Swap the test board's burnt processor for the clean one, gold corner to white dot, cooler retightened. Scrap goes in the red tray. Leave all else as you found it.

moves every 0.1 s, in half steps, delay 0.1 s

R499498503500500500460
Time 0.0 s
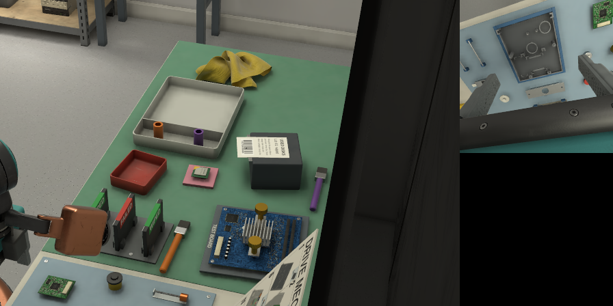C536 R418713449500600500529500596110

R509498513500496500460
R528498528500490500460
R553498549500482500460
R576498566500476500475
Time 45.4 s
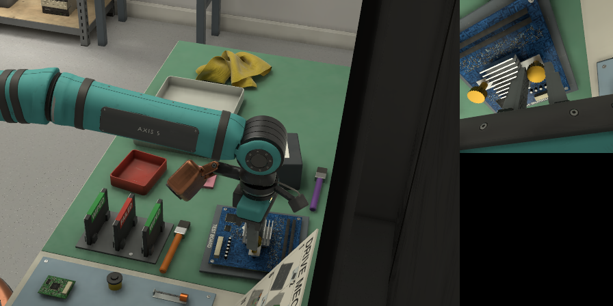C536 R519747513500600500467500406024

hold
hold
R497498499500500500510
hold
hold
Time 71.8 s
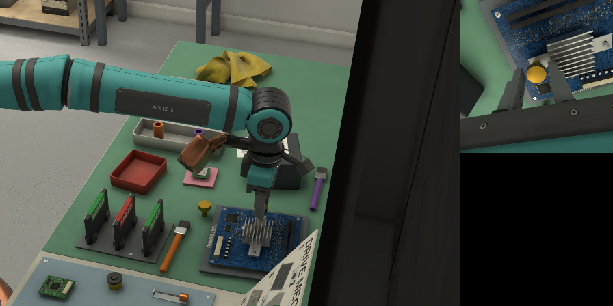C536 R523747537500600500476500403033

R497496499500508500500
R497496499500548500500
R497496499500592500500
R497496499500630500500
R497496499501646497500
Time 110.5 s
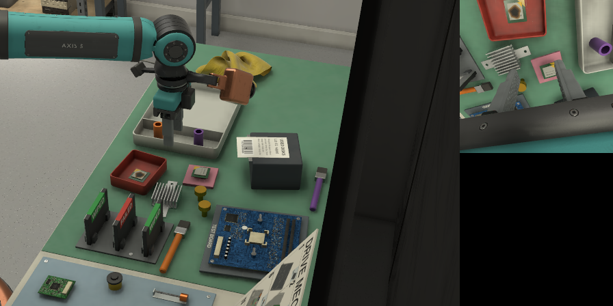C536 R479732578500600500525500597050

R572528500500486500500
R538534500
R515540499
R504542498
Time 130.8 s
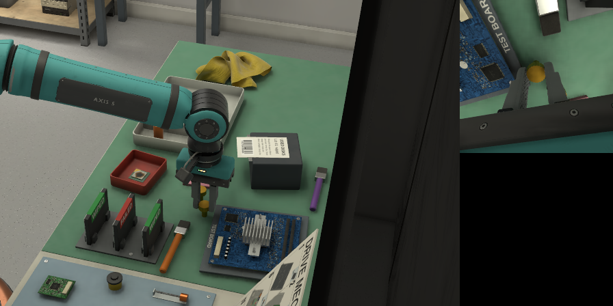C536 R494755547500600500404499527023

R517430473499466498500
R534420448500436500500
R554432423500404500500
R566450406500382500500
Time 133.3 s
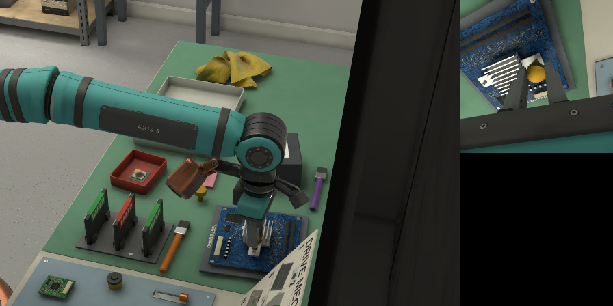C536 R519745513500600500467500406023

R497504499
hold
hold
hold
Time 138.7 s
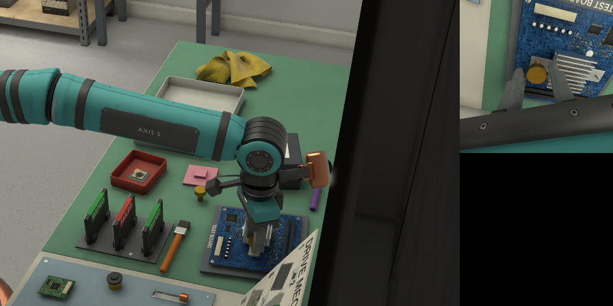C536 R519747513500600500455500589034

R497498499500364500500
R497498499501364502500
R497496499501366502500
R497496499501366502500
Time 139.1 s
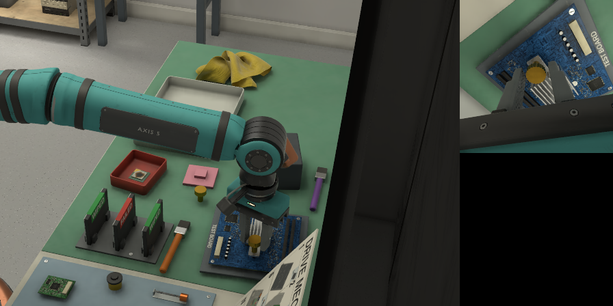C536 R519747513500600499411501545034

R499496498500366500500
R497498499500366500500
R497498499500366500500
R498498501501366502500
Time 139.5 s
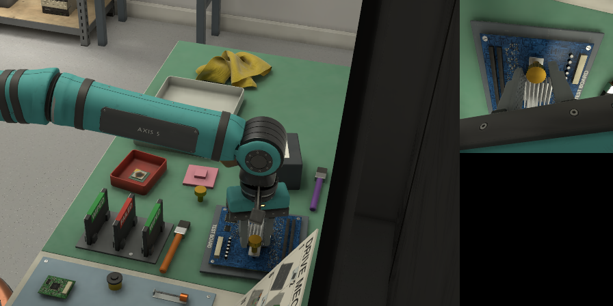C536 R519747513500600500406500466034

R498496501501390502500
R500496500500430500500
R497498499500466500500
R497498499500488500466
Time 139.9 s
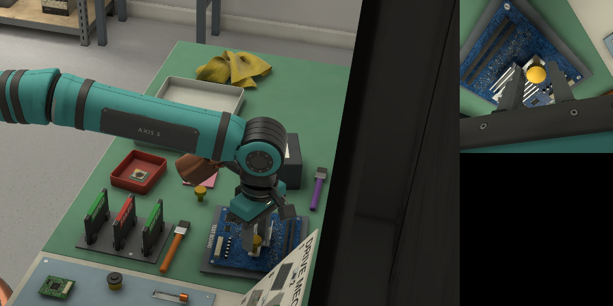C536 R519747513500600500438500422034

hold
hold
hold
R497498499500502500500
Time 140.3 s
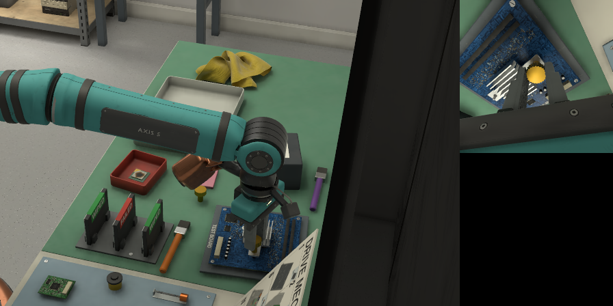C536 R519747513500600500440500420024

R497498499500526500500
R497498499500566500500
R497498499500602500500
R497498499500622500500
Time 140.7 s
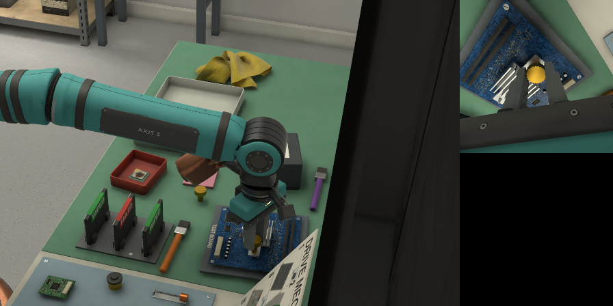C536 R519747513500600500422500438024

R497498499500630500500
R497498499500632500500
R497498499500634500500
R497498499500634500500
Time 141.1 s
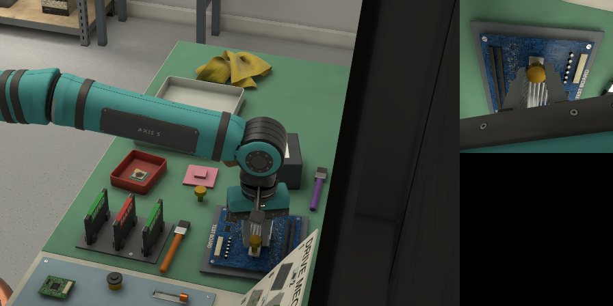C536 R519747513500600500400500503024

R497498499500636500500
R497498499500636500500
R497498499500636500500
R497498499500634500500
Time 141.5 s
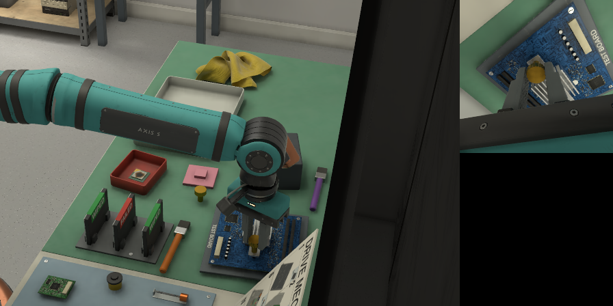C536 R519747513500600500428500569024

R497498499500634500500
R497498499500634500500
R497498499500610500500
R497498499500570500500
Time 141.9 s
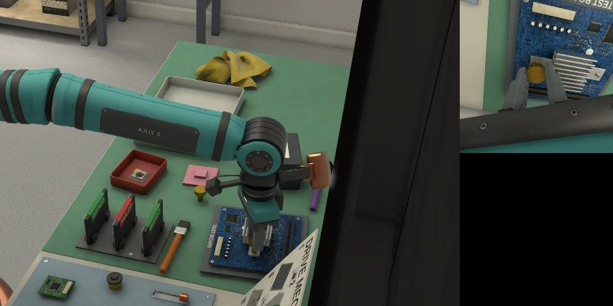C536 R519747513500600500490500599024

hold
hold
hold
hold
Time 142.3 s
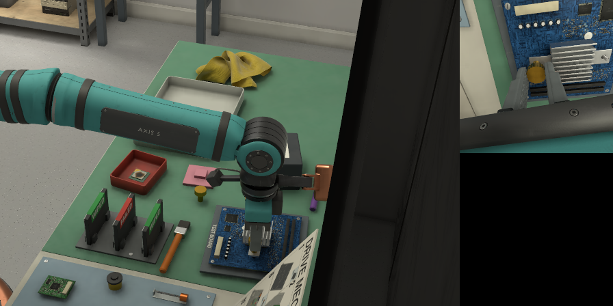C536 R519747513500600500504500600024

R497496499500502500510
hold
hold
hold
R497498499500498500500
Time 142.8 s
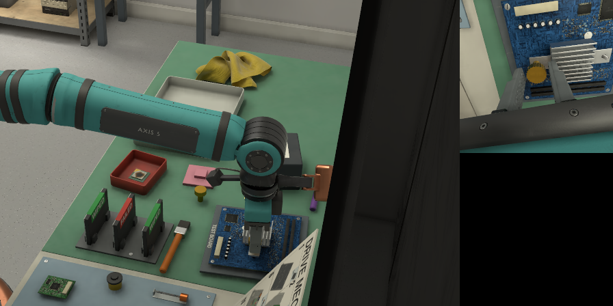C536 R519747513500600500505500600034

R497498499500474500500
R497498499500436500500
R497496499500398500500
R498496501500376500500
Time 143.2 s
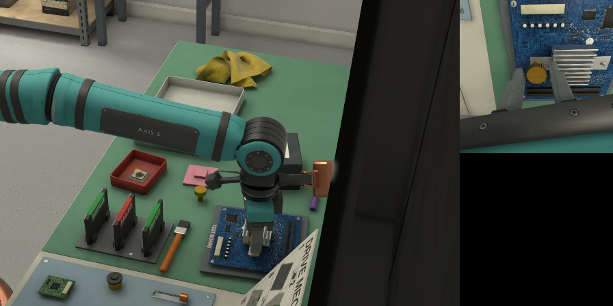C536 R519747513500600500487500599034

R498496501500368500500
R498496501500366500500
R497496499501366502500
R497496499501366502500
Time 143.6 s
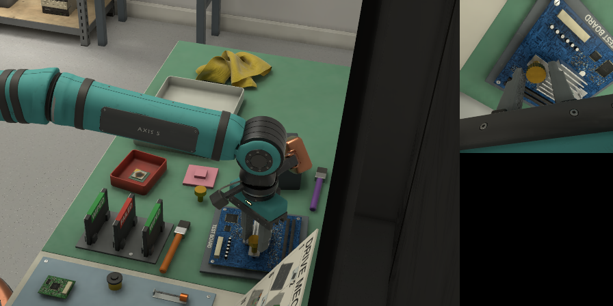C536 R519747513500600499421501561034

R497498499501366502500
R497498499500366500500
R497498499500366500500
R497496499500366500500
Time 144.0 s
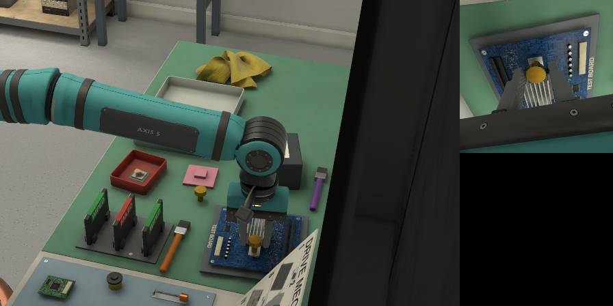C536 R519747513500600500400500493034

R499496498501366502500
R500496500501366502500
R500496500500390500500
R498498501500428500500
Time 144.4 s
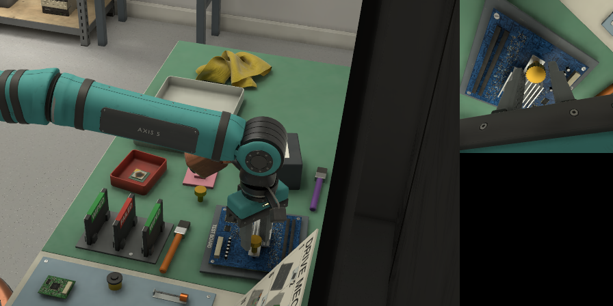C536 R519747513500600500424500436034

hold
R497498499498488501467
hold
hold
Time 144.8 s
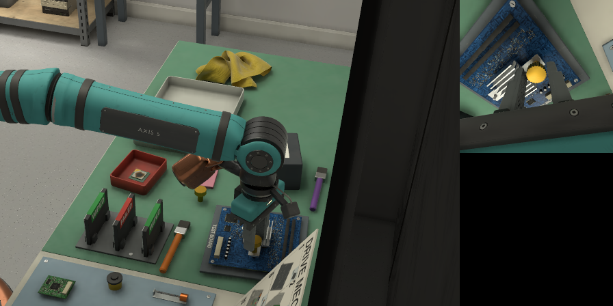C536 R519747513500600500440500420024

R497496499500502500500
hold
R497496499500526500500
R497496499500564500500
R497496499500602500500
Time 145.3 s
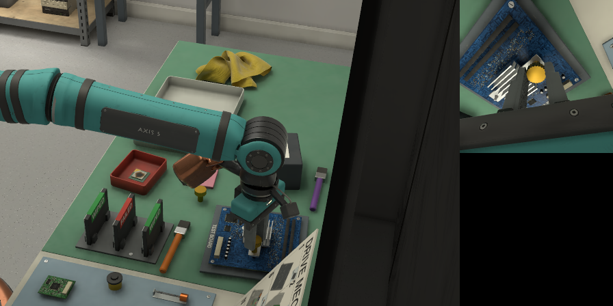C536 R519747513500600500432500427024

R497496499500622500500
R497496499500630500500
R497496499500634500500
R497496499500634500500
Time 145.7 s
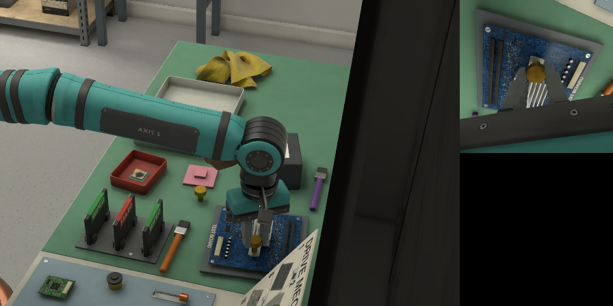C536 R519747513500600500401500485024

R497496499500636500500
R497496499500634500500
R497496499500634500500
R497496499500634500500
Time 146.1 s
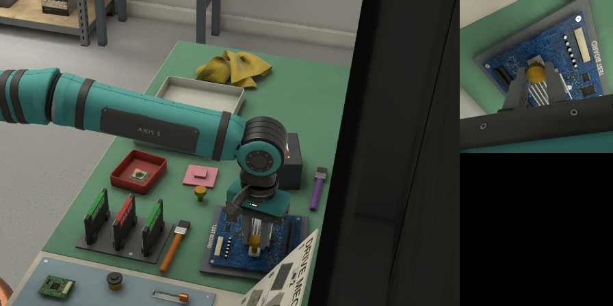C536 R519747513500600500416500555024

R497496499500634500500
R497496499500636500500
R497496499500634500500
R497496499500610500500
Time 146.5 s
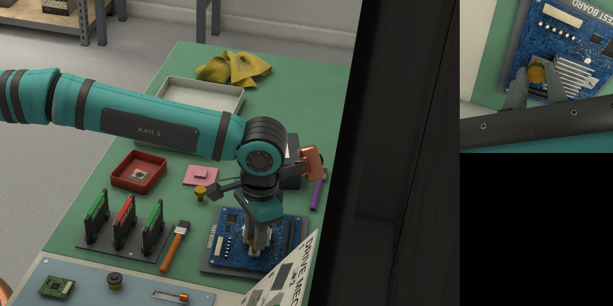C536 R519747513500600500474500597024

R497496499500570500500
R497496499500534500500
hold
hold
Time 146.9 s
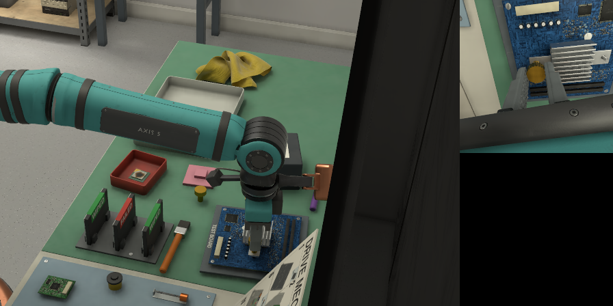C536 R519747513500600500504500600024

hold
R497496499500500500510
hold
hold
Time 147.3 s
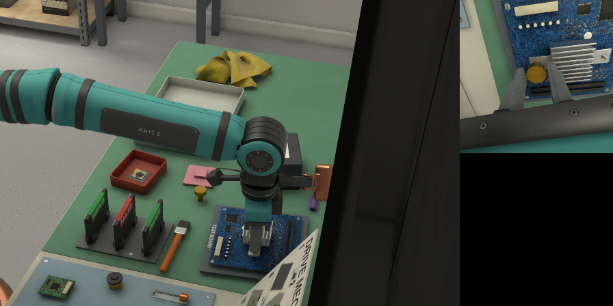C536 R519747513500600500504500600034

R497498499500474500500
R498498501500436500500
R498498501500398500500
R498498501500378500500
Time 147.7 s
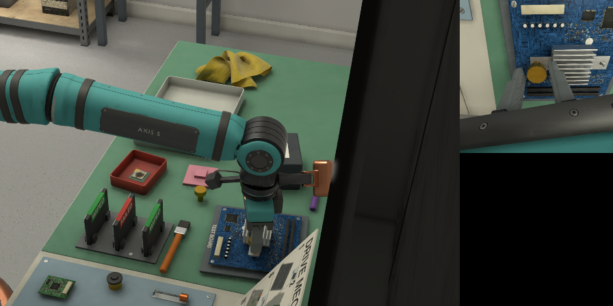C536 R519747513500600500480500598034

R497498499500368500500
R497498499500366500500
R497496499500366500500
R499496498500366500500
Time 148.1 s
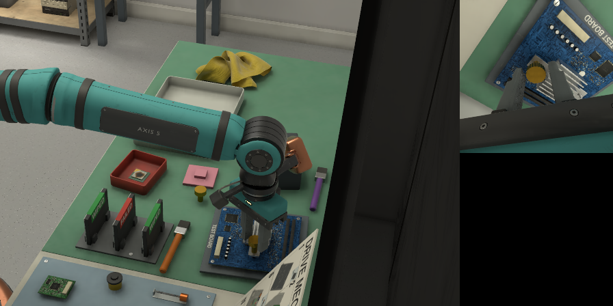C536 R519747513500600499421501561034

R499496498501366502500
R499496498501366502500
R497498499501366502500
R498498501500366500500
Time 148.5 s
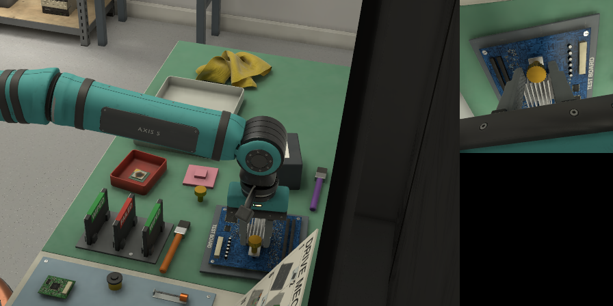C536 R519747513500600500400500502034

R498498501500364500500
R498496501500366500500
R497496499500390500500
R497496499500430500500
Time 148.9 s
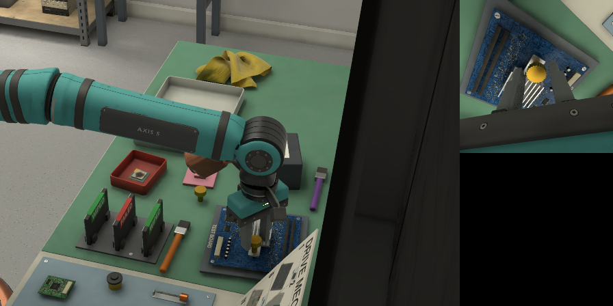C536 R519747513500600500429500430034

hold
R497498499498488501466
hold
hold
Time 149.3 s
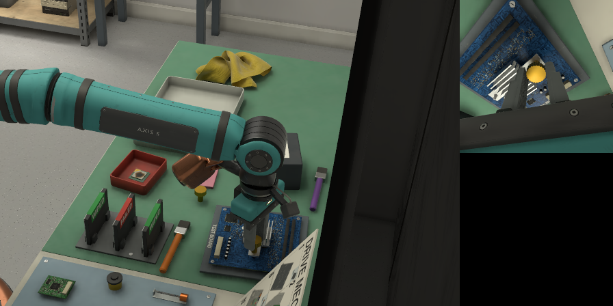C536 R519747513500600500440500420024

hold
R497498499500502500500
R497498499500526500500
R497498499500566500500
R497498499500602500500
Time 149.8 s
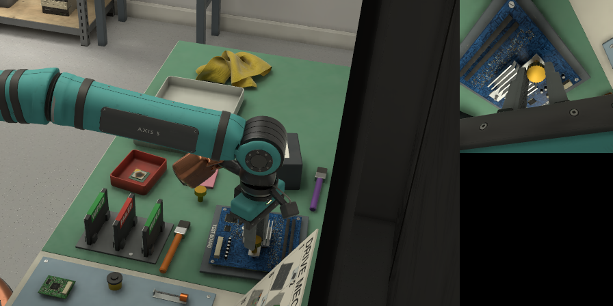C536 R519747513500600500432500427024

R497498499500622500500
R497498499500630500500
R497498499500632500500
R497498499500634500500
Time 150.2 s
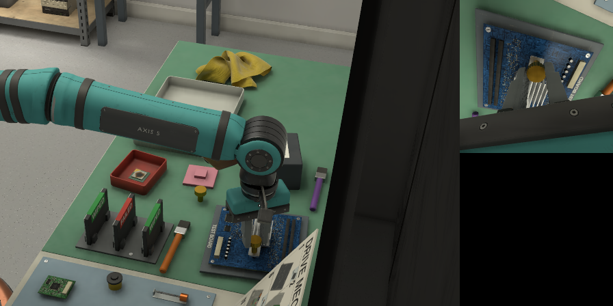C536 R519747513500600500401500485024

R497498499500634500500
R497498499500636500500
R497498499500636500500
R497498499500636500500
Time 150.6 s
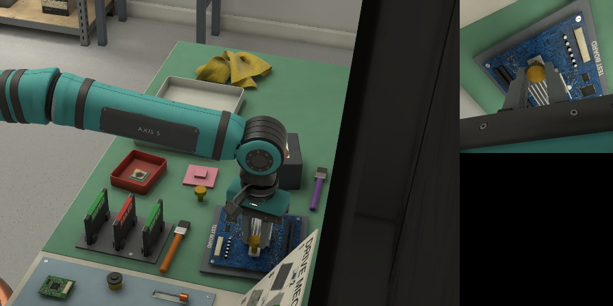C536 R519747513500600500416500555024

R497498499500634500500
R497498499500634500500
R497498499500634500500
R497498499500610500500
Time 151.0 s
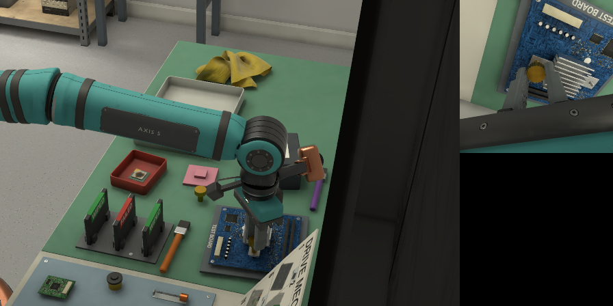C536 R519747513500600500474500597024

R497498499500570500500
hold
hold
hold
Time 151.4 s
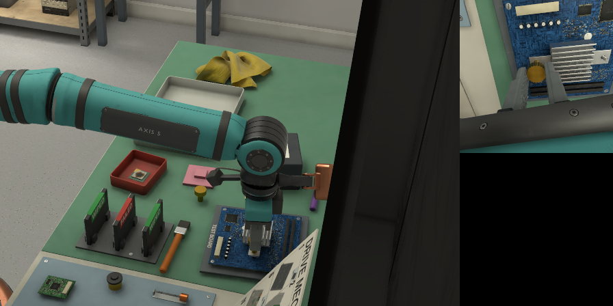C536 R519747513500600500504500600024

hold
R497498499500500500510
R497498499500500500509
hold
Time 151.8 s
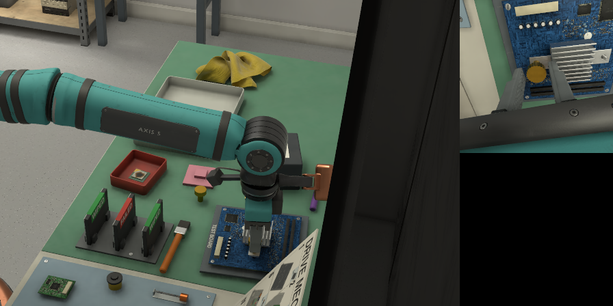C536 R519747513500600500504500600033

R497496499500476500500
R498496501500436500500
R498496501500400500500
R498498501502378499500
